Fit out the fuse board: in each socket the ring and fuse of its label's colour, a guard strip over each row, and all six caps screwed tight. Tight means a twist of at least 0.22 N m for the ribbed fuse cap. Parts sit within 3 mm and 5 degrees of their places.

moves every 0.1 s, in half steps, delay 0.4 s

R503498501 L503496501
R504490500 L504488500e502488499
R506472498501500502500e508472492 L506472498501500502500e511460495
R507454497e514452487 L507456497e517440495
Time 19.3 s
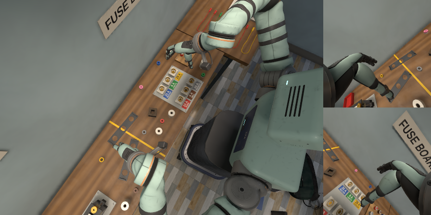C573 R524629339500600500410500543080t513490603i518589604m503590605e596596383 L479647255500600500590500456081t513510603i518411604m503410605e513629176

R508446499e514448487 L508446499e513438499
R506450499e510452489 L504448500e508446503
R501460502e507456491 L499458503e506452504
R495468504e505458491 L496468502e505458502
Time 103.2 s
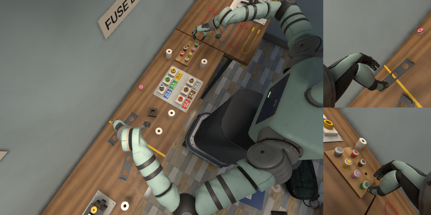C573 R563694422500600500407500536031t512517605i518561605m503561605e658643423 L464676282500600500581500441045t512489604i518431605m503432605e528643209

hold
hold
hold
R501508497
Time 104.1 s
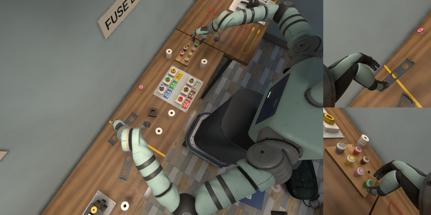C573 R563699422500600500407500536030t512518605i517560605m503561605e658646422 L464676281500600500581500441045t512489604i518431605m503432605e528643209

Rt500504500i500496500m500495500
Rt500500499i500496500m500494500
Rt500504499i500499500m500499499
Rt501511496i500495498m500498498
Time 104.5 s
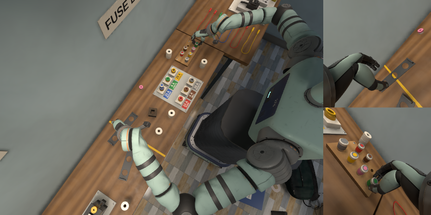C573 R563702422500600500407500536018t513524605i517556605m503554606e658647421 L464676281500600500581500441045t512489604i518431605m503432605e528643209

Rt502518494i500492497m500497497
Ri500491497m500495498
R502494499t501515496
R502482499
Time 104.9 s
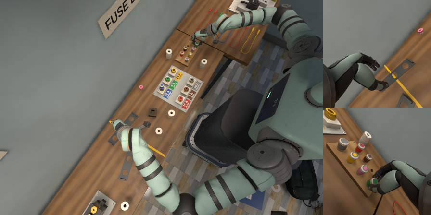C573 R563702422500600500407500536016t513525604i518554605m503553605e658647421 L464676281500600500581500441045t512489604i518431605m503432605e528643209

R501468497i499490497m501495498
R496444493
R489424483
R475428461
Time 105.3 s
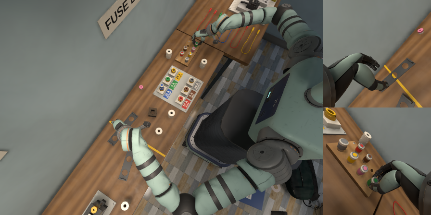C573 R563699421500600500407500536014t513527604i518554605m503553605e658647422 L464676281500600500581500441045t512489604i518431605m503432605e528643209

R459442440
R447466426
R441486418
R439496415
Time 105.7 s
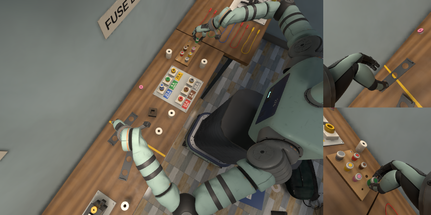C573 R560687417500600500407500536014t513527604i518554605m503553605e655641423 L464676281500600500581500441045t512489604i518431605m503432605e528643209

R439496415
R442496416
R442496416
R442496416
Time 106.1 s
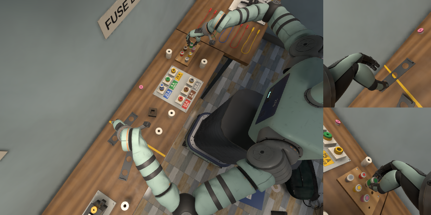C573 R545683398501600500407501536014t513527604i518554605m503553605e637645421 L464676281500600500581500441045t512489604i518431605m503432605e528643209

R440498416
R440498416
R443496419
R454496430
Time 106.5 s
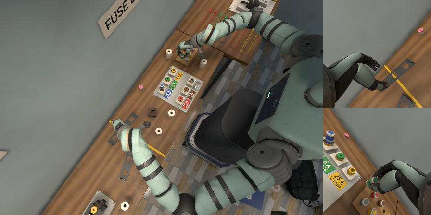C573 R531683379501600500407501536014t513527604i518554605m503553605e617649413 L464676281500600500581500441045t512489604i518431605m503432605e528643209

R463500443
R476512463
R489522483
R497522495
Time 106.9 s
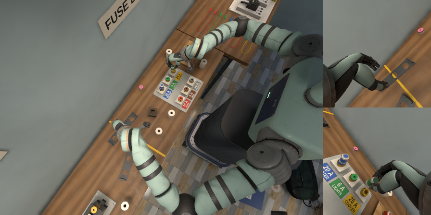C573 R519683362501600500407501536014t513527604i518554605m503553605e601649401 L464676281500600500581500441045t512489604i518431605m503432605e528643209

R502516499
R504512500
R504510500
R503504501
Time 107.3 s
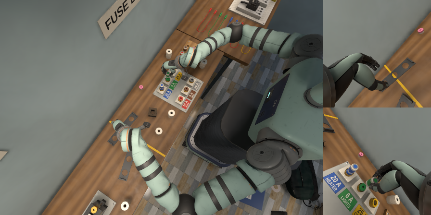C573 R516687358501600500407501536014t513527604i518554605m503553605e597651396 L464676281500600500581500441045t512489604i518431605m503432605e528643209

hold
hold
hold
hold
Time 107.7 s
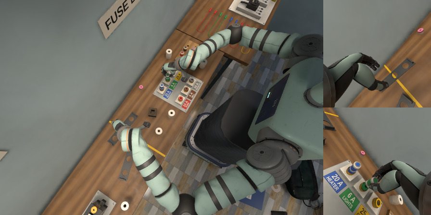C573 R516690358500600500407500536014t513527604i518554605m503553605e597653396 L464676281500600500581500441045t512489604i518431605m503432605e528643209

R505498502499500503500
R509500504498500505500
R510504506
R506506503
R504506503
R503508501
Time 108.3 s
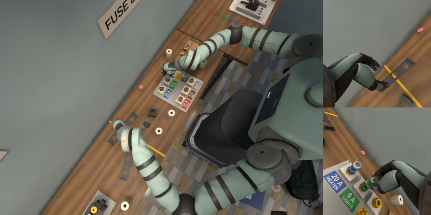C573 R516690358499600500407499536014t513527604i518554605m503553605e598654396 L464676281500600500581500441045t512489604i518431605m503432605e528643209

R503508501
R503508501
R503506501
hold
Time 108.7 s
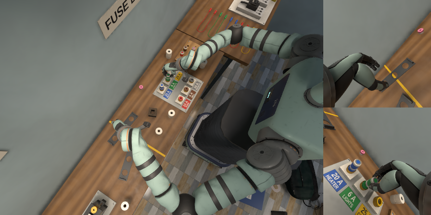C573 R517692359498600499407499536014t513527604i518554605m503553605e599655397 L464676281500600500581500441045t512489604i518431605m503432605e528643209

hold
Rt501508498i499494498m500497499
R503500501t500501500i500499500m500499500
Rt500499500i500501500m500501500
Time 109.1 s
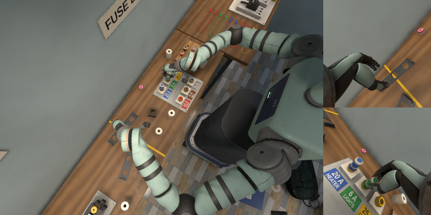C573 R517694359498600499407499536014t513527604i518554605m503552605e600656396 L464676281500600500581500441045t512489604i518431605m503432605e528643209

Rt500499500i500502500m500502500
Rt500498500i500502500m500503500
Rt500498500i500503500m500503500
Rt500493500i500506500m500506500
R502486499i500505500
R504470500i500502500m500504500
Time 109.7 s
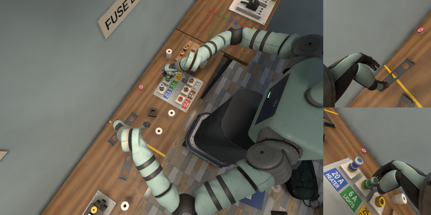C573 R517694359498600499407499536018t513524605i518556605m503554605e600656396 L464676281500600500581500441045t512489604i518431605m503432605e528643209

R509456509
R517450520500502500500
R535462540e527478538
R552480563500504500500e550484552
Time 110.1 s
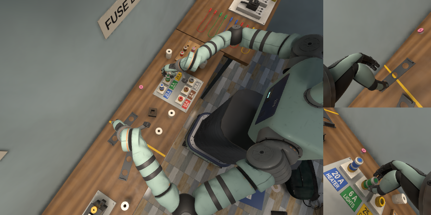C573 R517692359498600499407498536030t513518605i518561605m503560605e599655397 L464676281500600500581500441045t512489604i518431605m503432605e528643209

R563492575
R565496581499504498500
R566496583501504497500
R565498581501504497500
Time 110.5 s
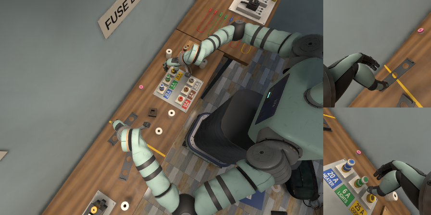C573 R524684368498600500408498538031t513517605i518561605m503561605e606651405 L464676281500600501581500441045t512489604i518431605m503432605e528643209

R565498581
R565498579501504497500
R557510569
R545524555
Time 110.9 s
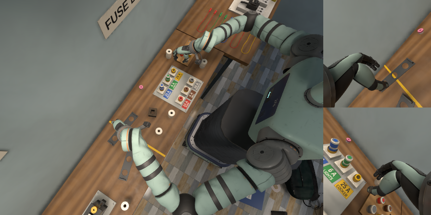C573 R538684386499600500409499540031t513517605i518561605m503561605e623649416 L464676281500600501581500441045t512489604i518431605m503432605e528643209

R528532535500502500500
R513536516500504500500
R505530504
R502520499
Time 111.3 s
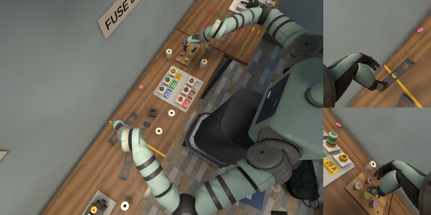C573 R550687401500600500409500542031t513517605i518561605m503561605e640646421 L464676281500600500581500441045t512489604i518431605m503432605e528643209

R502514499
R503510501
R503506501
hold
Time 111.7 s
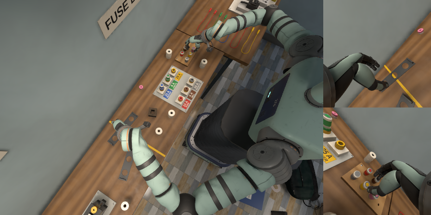C573 R551694403500600500410500543031t513517605i518561605m503561605e643649421 L464676281500600500581500441045t512489604i518431605m503432605e528643209

hold
hold
hold
R503508496
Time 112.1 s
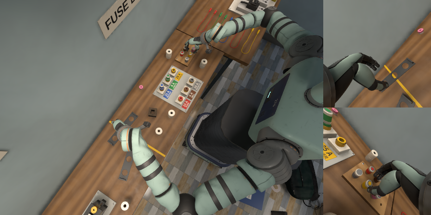C573 R552696403500600500410500543031t513517605i518561605m503561605e643650420 L464676281500600500581500441045t512489604i518431605m503432605e528643209

R503520496t500504500i500498500m500497500
R503522496t500507500i500495500m500495500
R503518496m500495500
R502510499t500506500i500495500m500495500
Rt500504500i500495500m500495500
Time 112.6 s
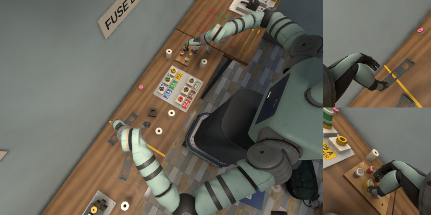C573 R552698403500600500410500543030t513518605i518560605m503560605e643652420 L464676281500600500581500441045t512489604i518431605m503432605e528643209

Rt500505500i500495500m500495500
Rt500500499i500495500m500500499
Rt500505498i499498499m500499499
Rt501512496i499495498m500497498
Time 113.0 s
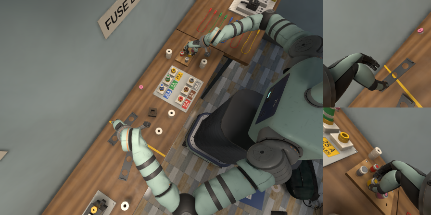C573 R552701402500600500410500543017t513524605i518554605m503554606e643653419 L464676281500600500581500441045t512489604i518431605m503432605e528643209

Rt501517495i499493497m500495498
Rt501512497i500494498m500496499
R502494499i500493498m501495499
R502484499
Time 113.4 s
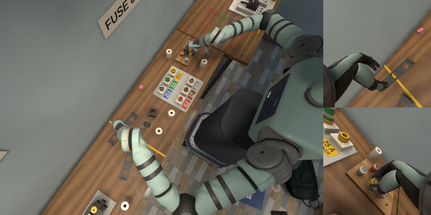C573 R552701402500600500410500543015t513526604i518553605m503554605e643653419 L464676281500600500581500441045t512489604i518431605m503432605e528643209

R502470499
R497448495
R491428487
R474428468
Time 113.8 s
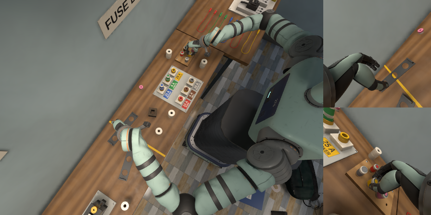C573 R552700402500600500410500543014t513526604i518553605m504554606e643653419 L464676281500600500581500441045t512489604i518431605m503432605e528643209

R458440450500498500500
R444462437
R437482429
R437494427500498500500
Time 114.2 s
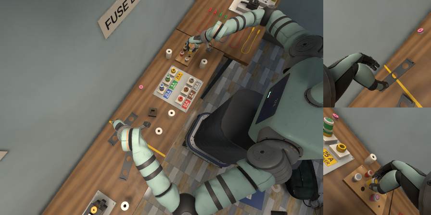C573 R549687399499600500410500544014t513526604i518553605m504554606e638647421 L464676281500600500581500441045t512489604i518431605m503432605e528643209

R440498430t501513496
R449498439t501514495i499492497m500494497
R461502453t502516495i499490497m500493497
R478512471
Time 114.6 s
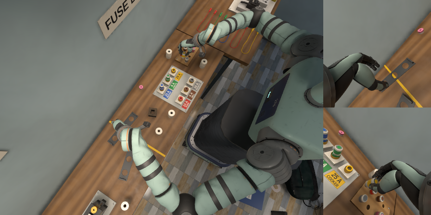C573 R535683384500600500409500542014t513526604i518553605m504554606e619648414 L464676281500600500581500441045t512489604i518431605m503432605e528643209

R491520487
R499520498
R503518501
R504514500
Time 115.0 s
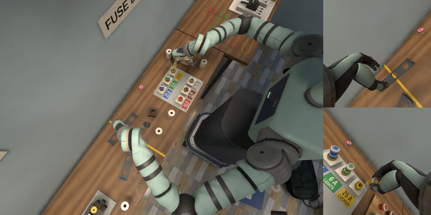C573 R525685373500600500409500542014t513526604i518552605m503554605e608650407 L464676281500600500581500441045t512489604i518431605m503432605e528643209

R504510500
R503504501
hold
hold
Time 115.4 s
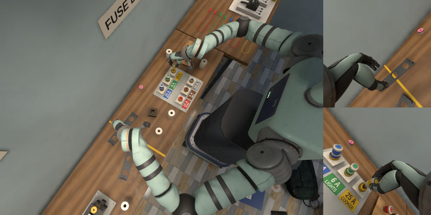C573 R525689373500600500409500542014t513526604i518552605m503554605e608653406 L464676281500600500581500441045t512489604i518431605m503432605e528643209

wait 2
R504498500503498501500
R506500499505498504500
R507502501505500504500
R505504502
R503506501
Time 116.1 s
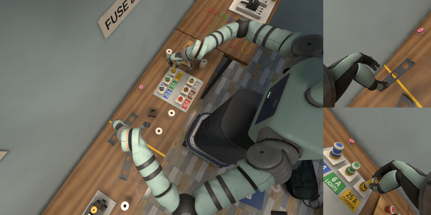C573 R525690373500600500409500542014t513526604i518552605m503554605e608653406 L464676281500600500581500441045t512489604i518431605m503432605e528643209

R502508499
R503508501
R503508501
R503504501
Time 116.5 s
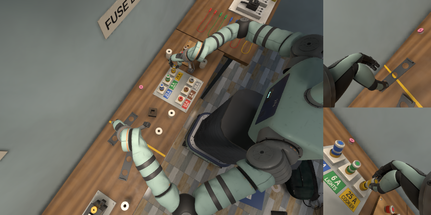C573 R525692373498600503409497541014t513526604i518552605m503554605e609654406 L464676281500600500581500441045t512489604i518431605m503432605e528643209

R503500501
hold
Rt501515495
hold
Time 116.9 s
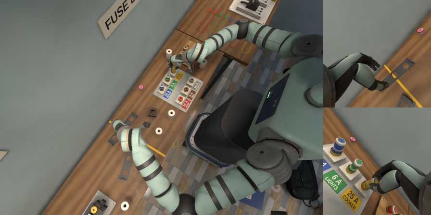C573 R525694373498600503409497541014t513526604i518552605m503554605e609655405 L464676281500600500581500441045t512489604i518431605m503432605e528643209

hold
Rt500511496i499493497m500495498
R503500501t500504499i500498499m500498499
Rt500499500i500501500m500501500
Ri500502500m500502500
Rt500498500i500502500m500502500
Rt500498500i500502500m500503500
R503496501t500494500i500506500m500505500
R503486501t500494500i500506500m500505500
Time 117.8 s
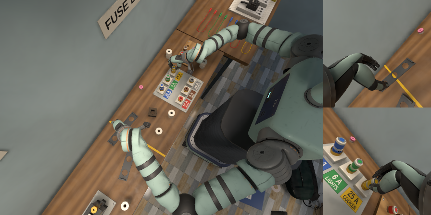C573 R525694373498600503409497541017t513524604i518554605m503555605e609656405 L464676281500600500581500441045t512489604i518431605m503432605e528643209

R503472501
R507466510
R513466525500498500500
R524476549 L503496501
